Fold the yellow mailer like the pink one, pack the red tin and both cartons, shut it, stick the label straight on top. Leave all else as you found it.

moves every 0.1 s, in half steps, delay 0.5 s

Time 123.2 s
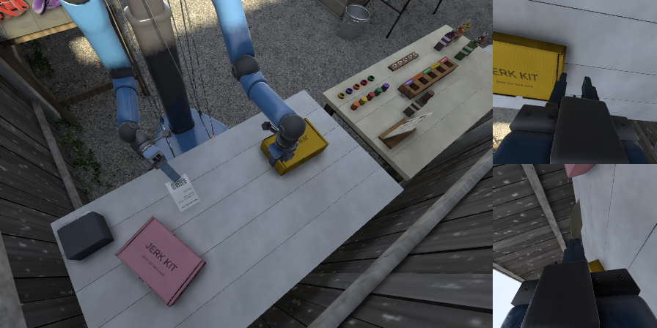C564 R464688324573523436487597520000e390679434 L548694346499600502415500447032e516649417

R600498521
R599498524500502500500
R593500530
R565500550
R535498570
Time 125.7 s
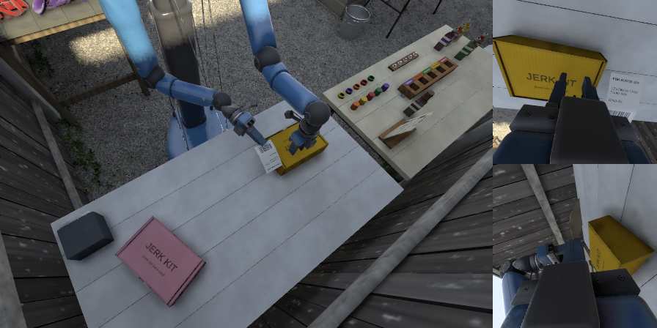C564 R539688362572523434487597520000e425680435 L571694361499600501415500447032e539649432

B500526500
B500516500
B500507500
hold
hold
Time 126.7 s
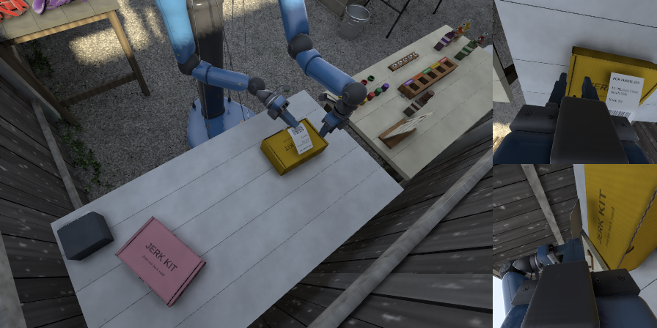C564 R570688382572523434487597520000e456680455 L602694381499600501415500447032e570649452

hold
R497510504
R498522510500498500500 L497500499
R498532514 L487502493
R496536515 L472504485
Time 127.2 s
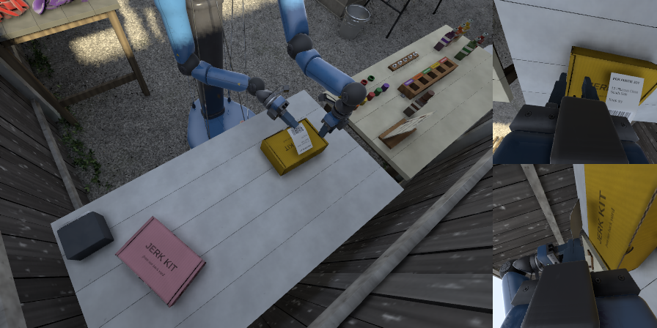C564 R570688382572523434487597520000e456680455 L602694381499600501415500447032e570649452

R494536514 L445510470
R492532511 L423514458
R495528507 L416516453
R498522505 L422520456
R499512503 L452532475
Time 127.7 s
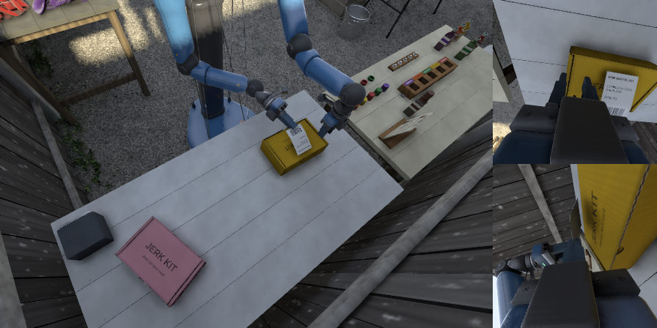C564 R570692384572523435487597520000e455680456 L601694380499600501415500447032e569649451

L482540491
R501500502 L497536499
R501500502500498500510 L500526500
L501514502
hold
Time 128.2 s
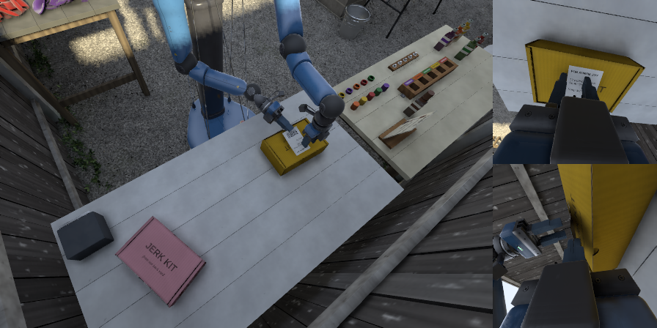C564 R568701387572523435487597520000e453680456 L580700368499600502415500447032e560645444

hold
R499500503
R492498511500502500500
R483498520
R475500535500502500500
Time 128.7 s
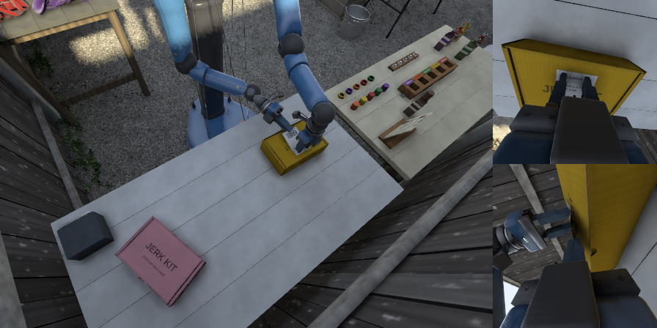C564 R568701387572523435487597520001e453680456 L579705368499600501415500447032e560645444

R470508544 L501512502
R480526532 L496512509
R493542513 L489512519
R503536496 L483514529
R507520487 L481514534
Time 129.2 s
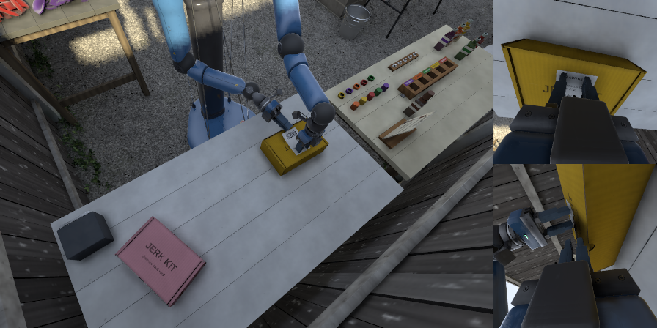C564 R566700390572523435487597520010e450680458 L579705368499600501415500447032e560645445

R505510488 L479514539
L478514540
R504504494503502501500 L479514538
L479514538
L477514538
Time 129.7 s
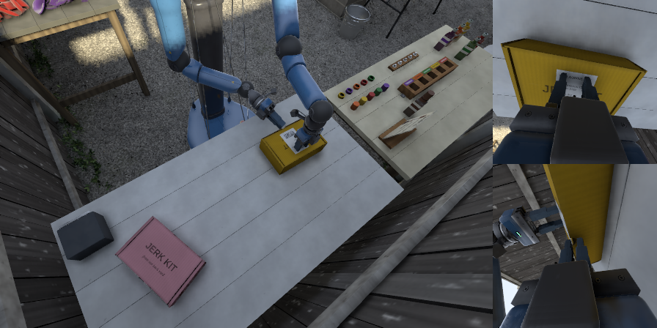C564 R562707396572523434488597520010e445680459 L578705370500600500415500447032e558650448

L478514540
L480514537
L482512531
L488500521
L499484516502500504518
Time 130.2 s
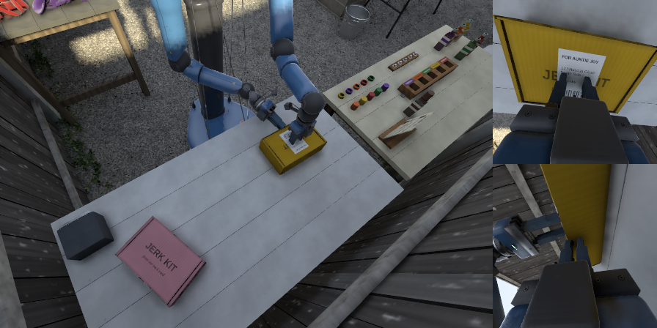C564 R562708395571523434488597521011e446680459 L573706379501600499415500447032e555658456

R493496499 L526462516487498500500
R476490505500500500540 L550452529473498496500
R452478506 L566460547472498494500
R429464502 L574472559477498494500
R420458491 L578480562479498495500
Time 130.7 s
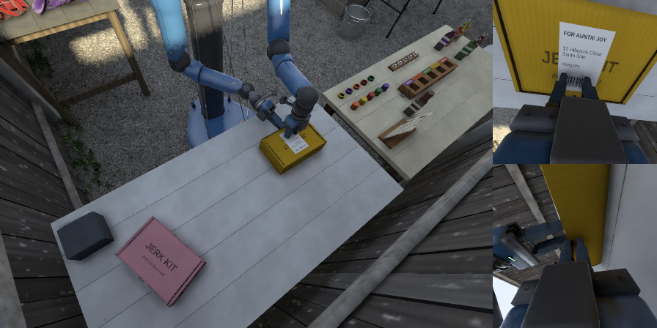C564 R562708395571523434488597521011e446680459 L568706386500600500415500447032e552663462

R417456481 L577482560479498495500
R420458478 L573482557479498495500
R427462479 L567484554482498496500
R445470485 L551488539487500496500
R467482492 L530492525492500497500
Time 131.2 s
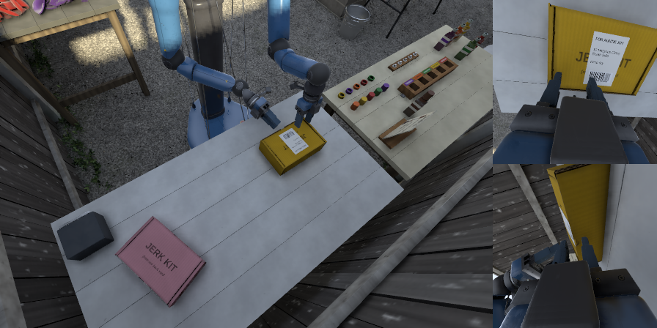C564 R550702395571524434487597521042e433678465 L585695397504597478416492447050e556672479

R484492495 L514496511
hold
hold
hold
R500500500
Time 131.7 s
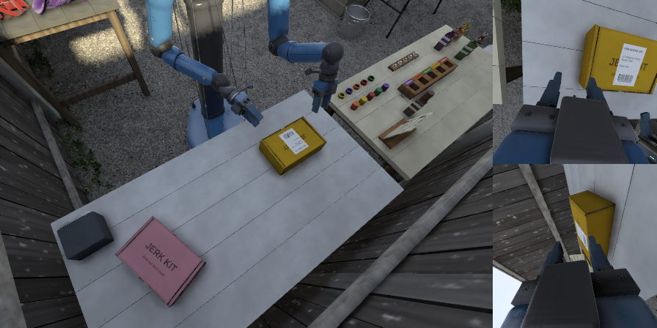C564 R532693391571523434488597521050e424675476 L602691411508592462416486448050e558676491

hold
hold
L501500502
hold
hold
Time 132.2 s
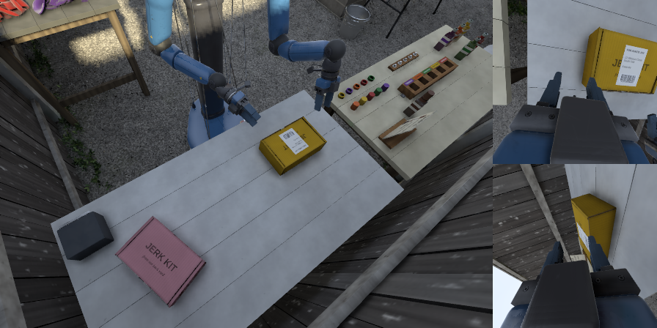C564 R530692390571523434488597521050e424675476 L603691411508592462416486448050e558676491

hold
hold
hold
hold
hold
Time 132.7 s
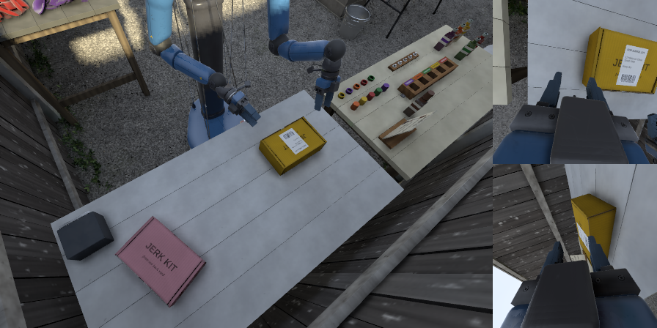C564 R530692390571523434488597521050e424675477 L603691412508592462416486448050e558676491

hold
hold
hold
hold
hold
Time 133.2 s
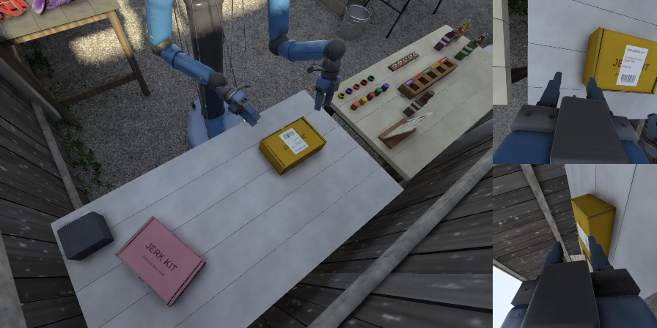C564 R530692390571523434488597521050e424675477 L603691412508592462416486448050e558676491

hold
hold
hold
hold
hold
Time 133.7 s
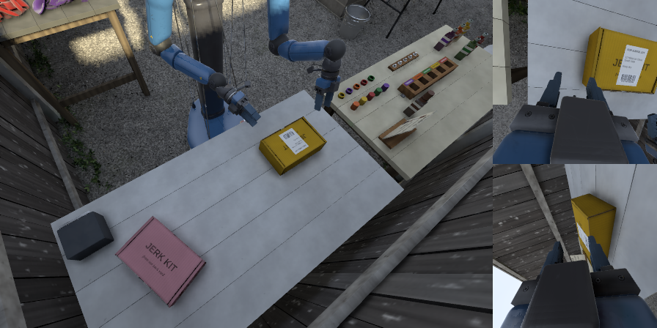C564 R530692390571523434488597521050e424675477 L603691412508592462416486448050e558676491

done
